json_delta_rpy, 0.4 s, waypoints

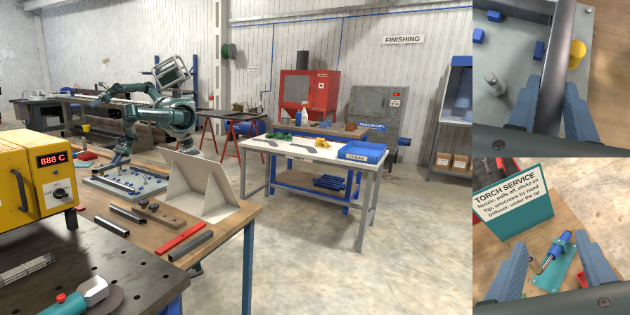R 533 -283 395, 84 18 -52, 21 -98 0, 49. L 453 121 80, 60 33 -73, 49 -87 1, 25. Base. Camera 510 1926 619, -42 -86 -28, -90 43 2

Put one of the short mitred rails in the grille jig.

{"right": {"position": {"x": -0.2, "y": -0.3, "z": 0.0}}, "left": {"position": {"x": 2.6, "y": 1.4, "z": -9.2}, "rotation": {"roll": 0.0, "pitch": -0.1, "yaw": 0.0}, "grip": 0.00}, "base": {"forward": -0.1, "left": 0.0, "turn_left": 0.0}}
